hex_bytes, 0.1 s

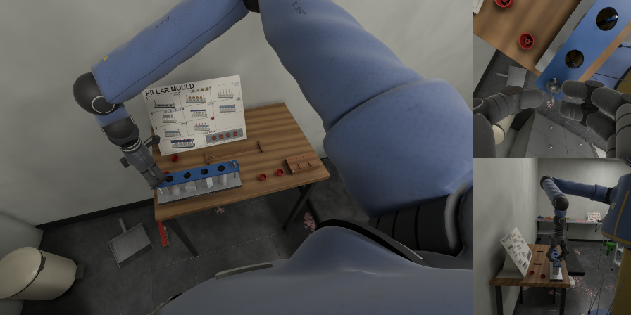R -305 639 381, 0 100 0, 74 0 -68, 20, tips 0 -22 159, 15 21 160, -15 20 160. Head -22 53. Camera 783, 0 81 59, 100 0 0

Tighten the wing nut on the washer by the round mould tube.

80180383F8108117EADE2800800800800800800800800800800800
